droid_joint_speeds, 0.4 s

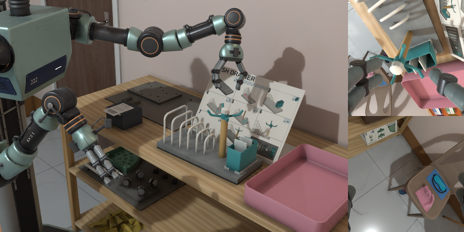R joints 8 14 137 6 -104 62, 504 -285 991, 65 -9 -75, 41 -79 45, 126, tips 0 -75 146, 12 74 147, -12 74 147. L joints 75 12 39 26 -113 -145, 690 279 1065, 4 -35 -94, 81 56 -17, 59, tips 0 39 145, 12 -38 147, -12 -37 146. Torso joints 691. Base. Camera 952 -1102 1606, -29 85 -43, 94 33 1

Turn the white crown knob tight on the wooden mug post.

[0.00, 0.01, 0.00, 0.01, 0.00, 0.01, 0.00, 0.000, 0.000, 0.000, 0.000, 0.000, 0.000, 0.000, 0.000, 0.000, 0.19, 0.25, -0.44, 0.40, 0.10, -0.19, 0.53, 0.000, 0.000, 0.000, 0.000, 0.000, 0.000, 0.000, 0.000, 0.000, 0.000, 0.000, 0.000, 0.000]
